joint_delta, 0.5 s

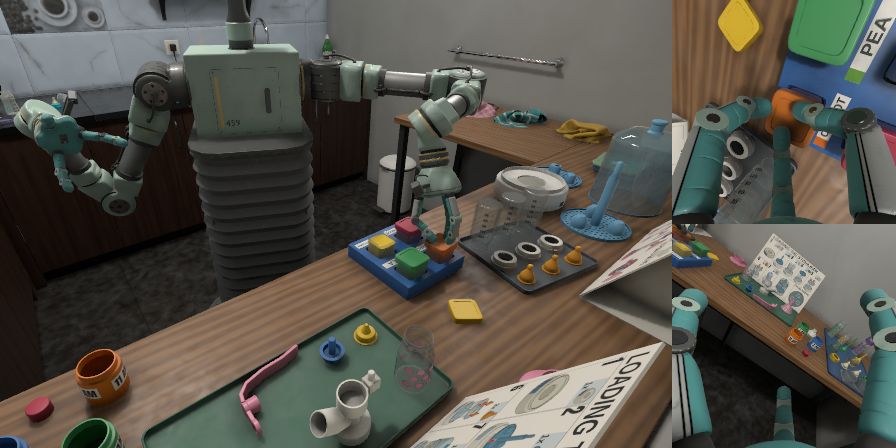R joints -9 25 80 142 -96 108 -148, 259 -350 245, 80 60 -7, 60 -80 6, 142, tips 0 -82 147, 71 41 147, -71 41 147. L joints 89 68 -93 118 -139 88 -84, 502 367 86, 41 6 -91, -31 -93 -20, 23, tips 0 18 144, 19 -11 147, -16 -12 145. Torso joints 319. Base. Camera 1102 -11 528, -83 20 -52, 23 97 1

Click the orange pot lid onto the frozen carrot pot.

R500501501500501500501500 L543456505417564562429535t500527504i511494500m477494503
